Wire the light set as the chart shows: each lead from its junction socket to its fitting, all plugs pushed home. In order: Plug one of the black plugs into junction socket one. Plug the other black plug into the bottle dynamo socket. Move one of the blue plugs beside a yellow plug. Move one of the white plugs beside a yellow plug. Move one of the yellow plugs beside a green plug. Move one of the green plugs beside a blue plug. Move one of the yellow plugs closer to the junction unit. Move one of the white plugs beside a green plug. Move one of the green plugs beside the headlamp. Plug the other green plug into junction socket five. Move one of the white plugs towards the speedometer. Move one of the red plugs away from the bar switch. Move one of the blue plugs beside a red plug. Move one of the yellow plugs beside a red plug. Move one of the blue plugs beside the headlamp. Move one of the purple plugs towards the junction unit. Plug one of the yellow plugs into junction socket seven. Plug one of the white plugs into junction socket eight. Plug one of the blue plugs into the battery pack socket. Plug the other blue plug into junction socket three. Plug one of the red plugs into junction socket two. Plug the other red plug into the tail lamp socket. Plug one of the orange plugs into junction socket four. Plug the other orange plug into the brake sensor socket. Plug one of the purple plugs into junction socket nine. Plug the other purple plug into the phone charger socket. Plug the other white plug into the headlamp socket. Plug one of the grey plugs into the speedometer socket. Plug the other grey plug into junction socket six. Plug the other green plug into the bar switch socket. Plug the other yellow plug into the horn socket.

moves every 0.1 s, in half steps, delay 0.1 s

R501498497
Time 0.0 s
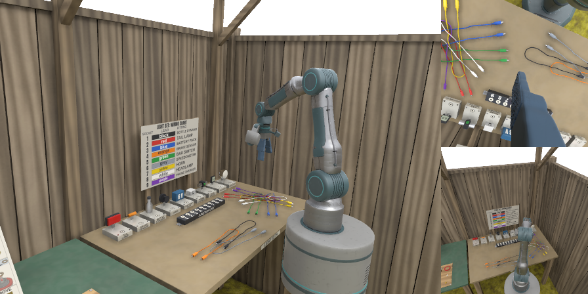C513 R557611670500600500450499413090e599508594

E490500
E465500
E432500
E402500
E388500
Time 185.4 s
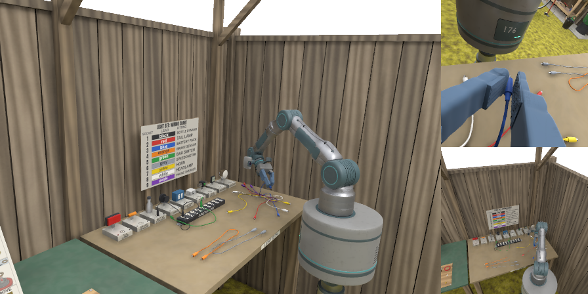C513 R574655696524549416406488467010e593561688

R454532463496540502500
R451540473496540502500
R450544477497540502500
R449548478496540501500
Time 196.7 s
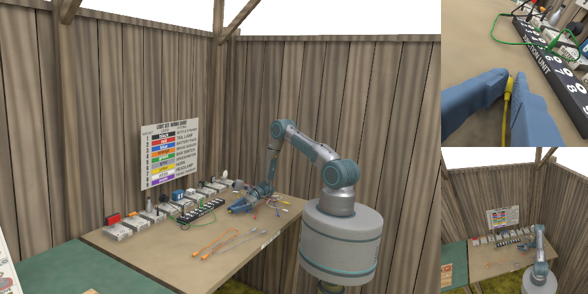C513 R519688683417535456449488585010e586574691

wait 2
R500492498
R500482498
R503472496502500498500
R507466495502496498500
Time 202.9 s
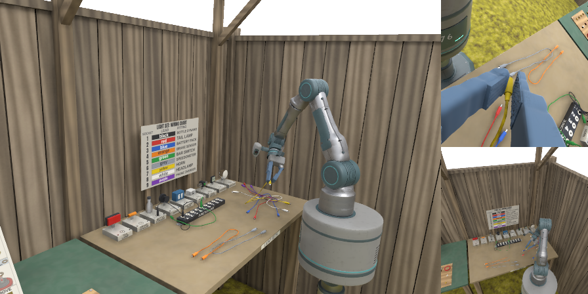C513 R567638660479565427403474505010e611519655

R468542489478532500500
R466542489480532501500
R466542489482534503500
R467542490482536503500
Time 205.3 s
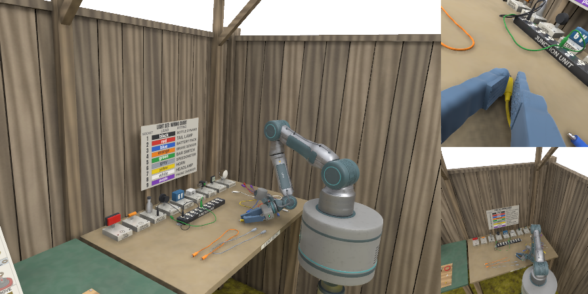C513 R535687657407536493488487598010e577574685

hold
hold
R499498498502500499510
R499498498502500499508
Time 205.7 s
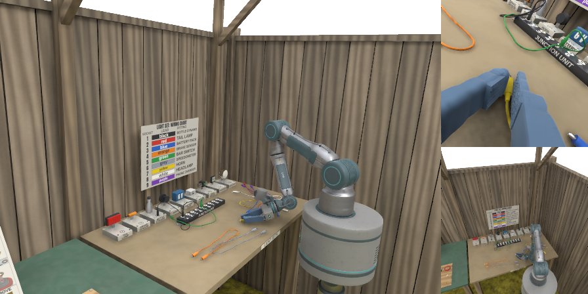C513 R535687657407536493488487598010e577574685

hold
R501496498
R501486498
R502474499500500500516
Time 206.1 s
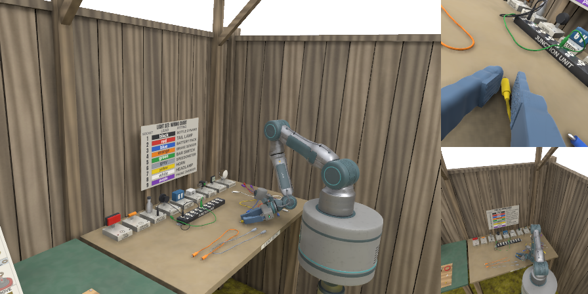C513 R535687657407536493488487598018e577574685

R509462504
R514456506
R511468503
hold
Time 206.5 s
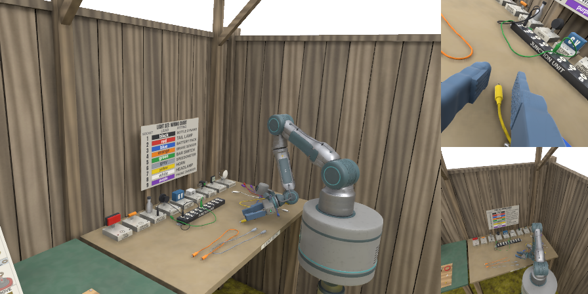C513 R537679658407536493488487598034e581566684

R499498498
hold
hold
hold
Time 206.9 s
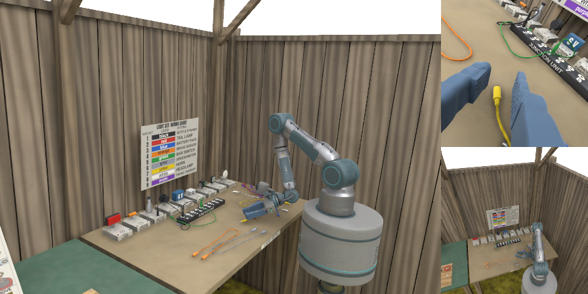C513 R537679659407536493488487598034e582565684

R502496508500490500500
R504494522500480500500
R507492537500472500500
R511490545500466500500
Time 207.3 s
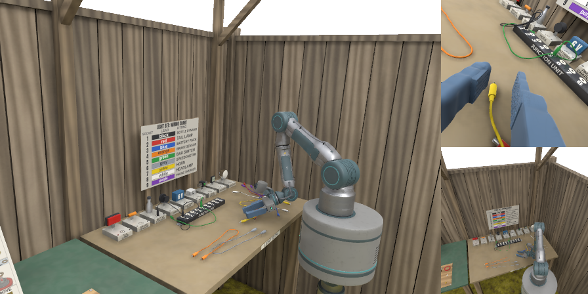C513 R537679662408536484478487597034e586563686

R511490549500462500500
R512490551500462500500
R512490550500460500500
R514492549500460500500
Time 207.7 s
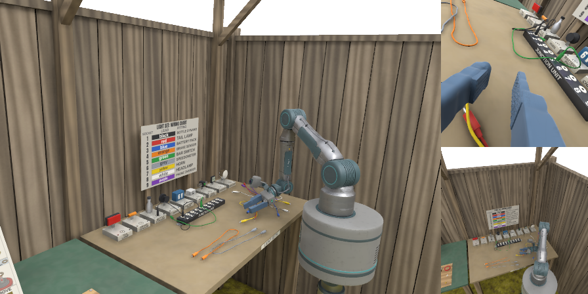C513 R540677672416536460453488587034e597559690

R513492548500462502500
R513490548501462502500
R513492546502460501500
R514496543500462500500
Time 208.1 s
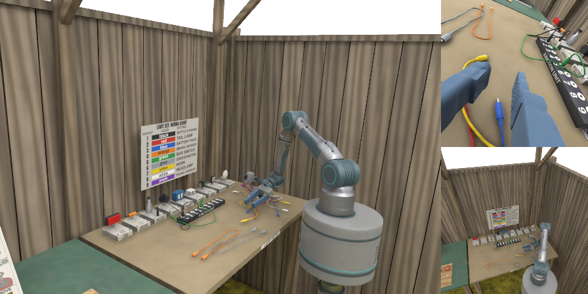C513 R543675683431536437430487570034e601563693

R511508534500464500500
R509518521500466500500
R506520506500474500500
R504516498500484500500
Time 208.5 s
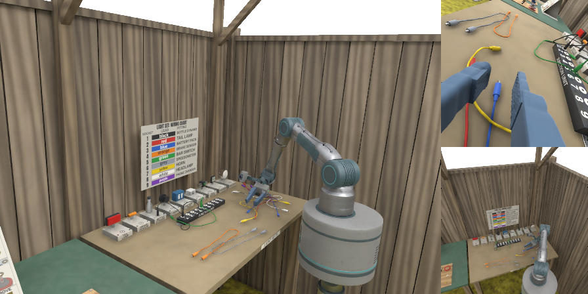C513 R545678690450536421414488549034e598572697

R504508495
hold
hold
hold
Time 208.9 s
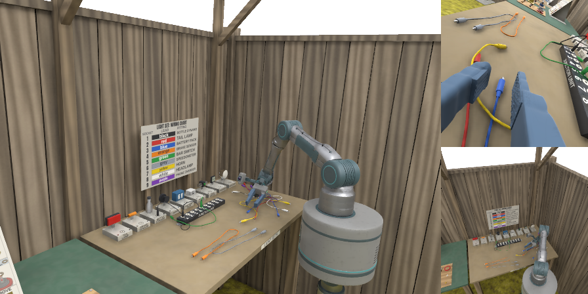C513 R545680690454536419412488545034e596576697

R498506487500502500482
R497514476
R495522472502502501500
R495524475502502501500
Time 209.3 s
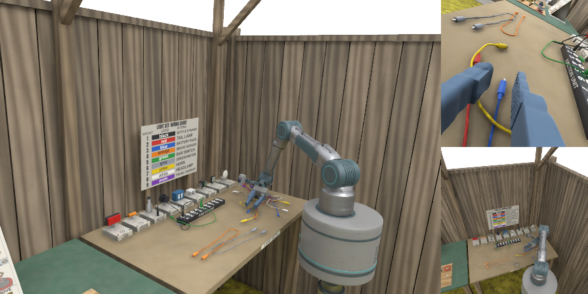C513 R545682687453536419412488546022e596576697

R498524483
R499520492
R497514497
R498508496
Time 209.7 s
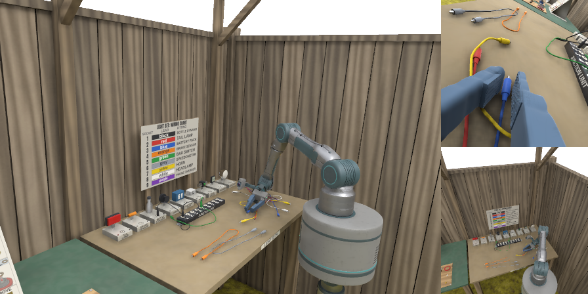C513 R544687685452536420413487547016e594579697

R500502497
R500502497500500500494
hold
hold
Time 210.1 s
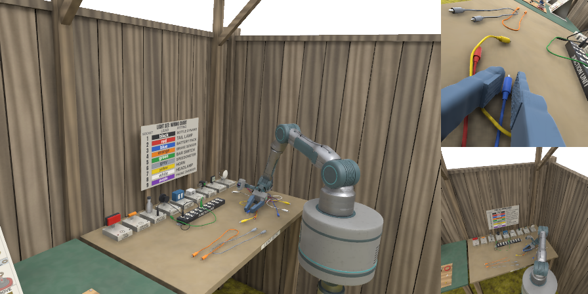C513 R544688685452535419412488546015e594580698

hold
R498500499502502501497
hold
hold
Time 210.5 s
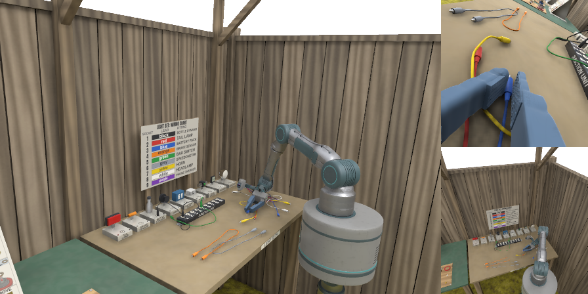C513 R544688684452535420413487547010e594581698

R498492499
R501480498503500500500
R504466498
R507454501500500500495
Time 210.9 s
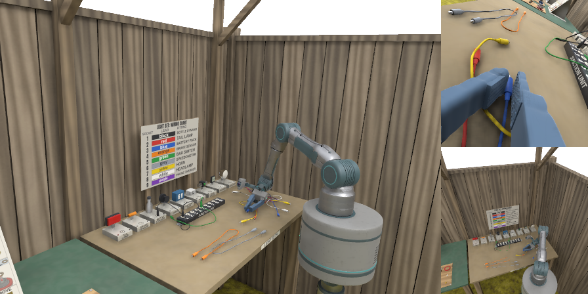C513 R544686685452536420413487547010e594579697

R507438513500500500500
R506422528
R501414547
R496414560
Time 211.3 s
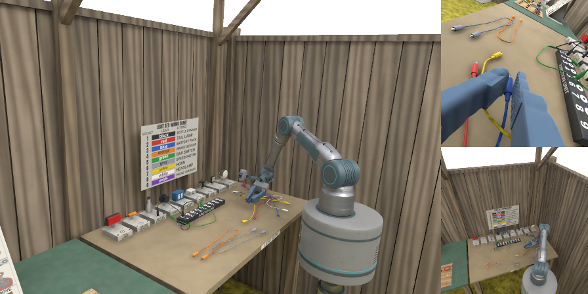C513 R545672689452536420413487547010e597569695

R492420565503498500500
R493430561508494499500
R495446549517488498500
R496462539524484498500
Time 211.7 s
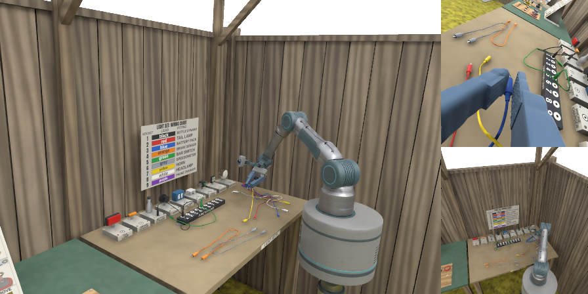C513 R544657703455540420411486543010e600563694

R497478531530482497500
R500488529533480495500
R499494531536478496500
R500498532536478498500
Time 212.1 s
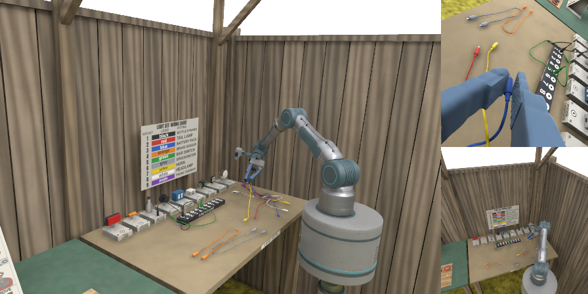C513 R543653710467558425406481527010e599558690

R499502532535478498500
R500502533535478498500
R499500534535478500500
R499498533535478498500
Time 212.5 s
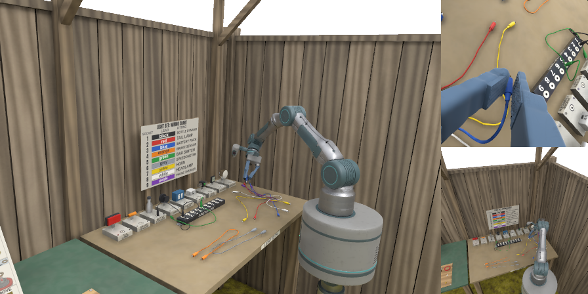C513 R543653717479576438403478506010e596555687

R498498533536478499500
R498500532535478501500
R498498534534478502500
R499498534536478502500
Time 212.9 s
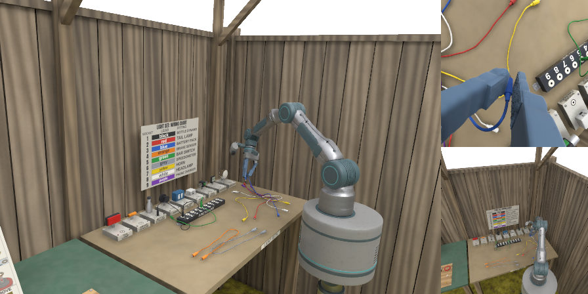C513 R543654725488589456403479485010e594550682

R497498533536478502500
R498496536536478502500
R498496536533478503500
R495498536533478503500
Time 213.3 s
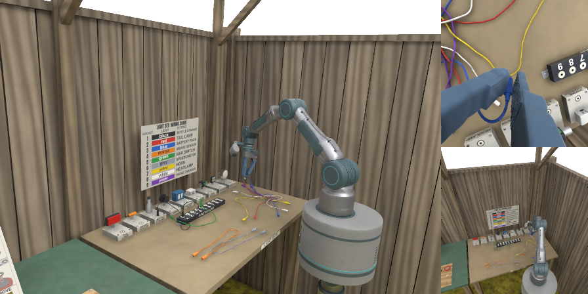C513 R542654733492597478408484464010e593545678

R494506541530486504500
R493514548525494509500
R493530555516506512500
R492542561505518515500
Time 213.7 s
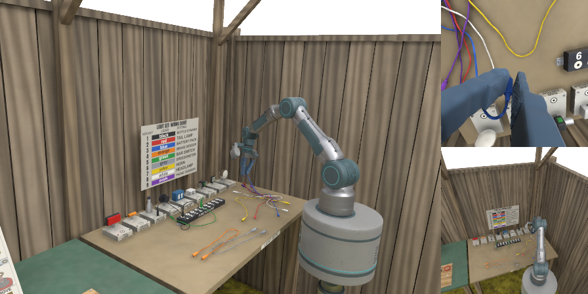C513 R540657743488599497412488454010e593543676

R487544558496526518500
R488540551490530517500
R491532541486532517500
R493526535483532516500
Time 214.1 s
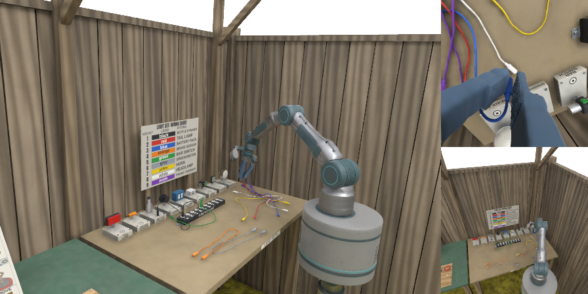C513 R538666755477597495407476472010e594554685

R495514533482532516500
R499502532480532515500
R503486529479532515500
R505472527479534516500
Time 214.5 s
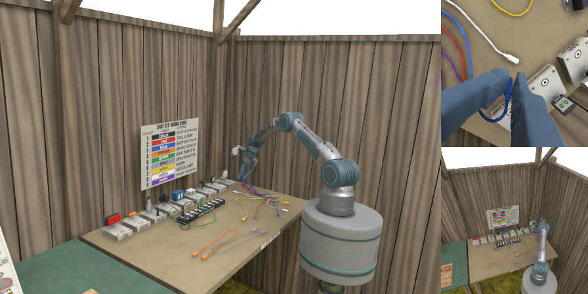C513 R537669763464593488407464499010e597564693

R506464527480534514500
R506462529481532515500
R506462531481532516500
R507460531482532516500
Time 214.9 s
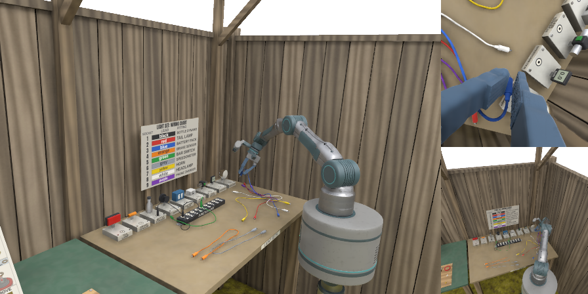C513 R538662769451586485414456527010e602568697

R508460528482532516500
R509460528482532517500
R507464530481532517500
R506466527483530515500
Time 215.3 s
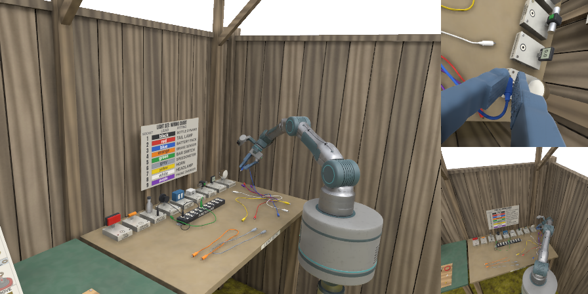C513 R540654776438577487429452552010e607570699

R504480515491520509500
R504488503497508504500
R501496496
hold
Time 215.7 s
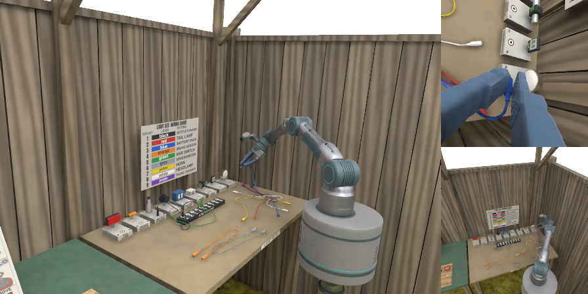C513 R540651780432573489439452563010e610570701

hold
hold
R500502500493512505500
R499508504486526512500
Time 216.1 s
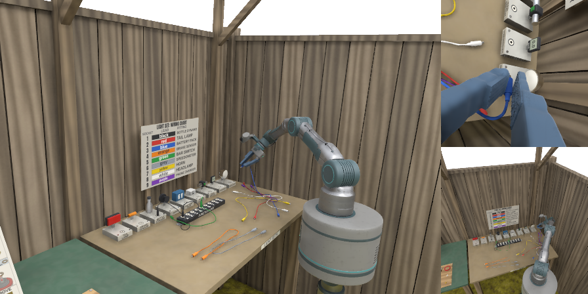C513 R540651780432573490439452564010e610571701

R498522502484532516500
R497532496484532516500
R495540491484532516500
R495540493486532516500
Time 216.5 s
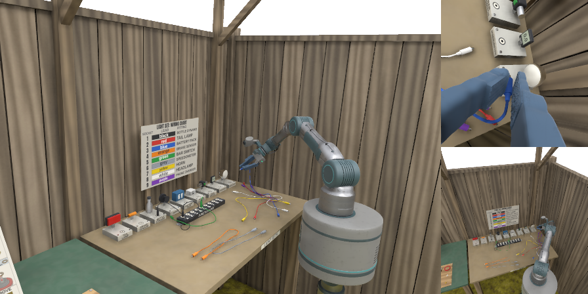C513 R539657780423564498461456581010e612570701

R495542493486532516500
R495542493486532516500
R495542493485532516500
R495540493485532516500
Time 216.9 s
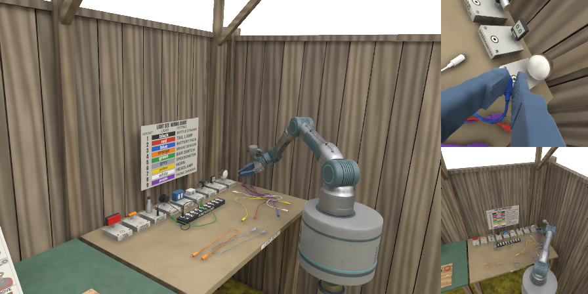C513 R538666780416554510487463592010e612571701

R495540493486532516500
R495540495487532517500
R495540494489532518500
R497538497488530515500
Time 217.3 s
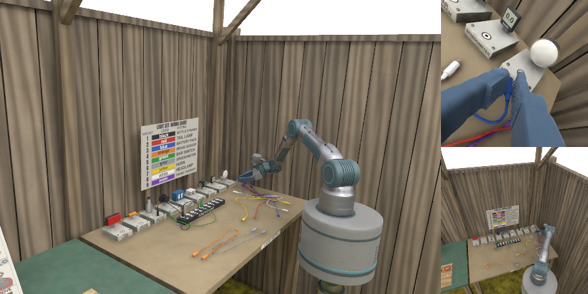C513 R537676779414545525513472595010e611574702

R497534497490528513500
R499532497491526514500
R501528498492524511500
R503524499494520510500
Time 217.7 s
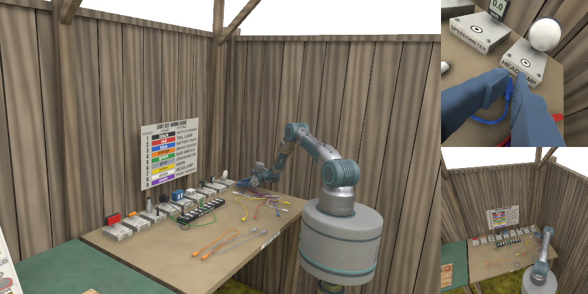C513 R536683779416539539535482592010e608579703

R501518498496516507500
R501510498496510505500
hold
hold
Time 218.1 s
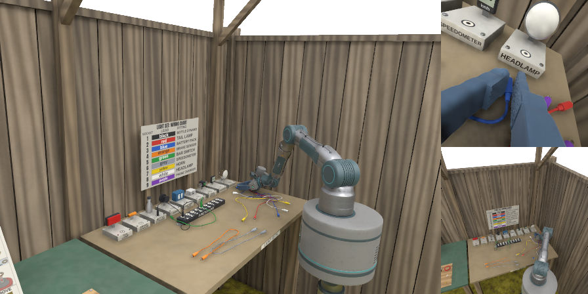C513 R537687780419536546544487589010e605582703

hold
hold
hold
hold
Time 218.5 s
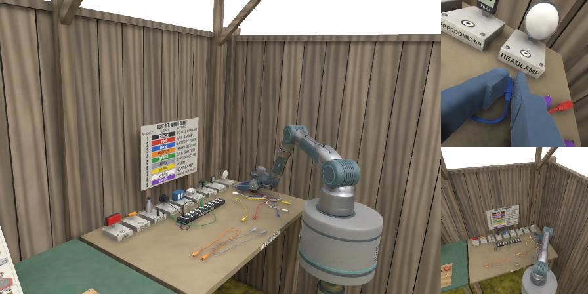C513 R537687780419536546544487589010e605583703

R500498497500500500510
R500498497502500501508
hold
R498498496500500500500
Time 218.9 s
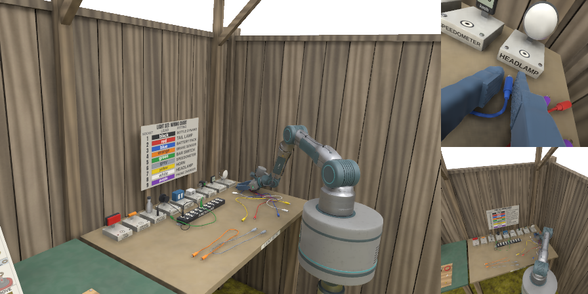C513 R537687780419535546544487589018e606583703

R498490496
R501476498500500500517
R510458498
R517452496
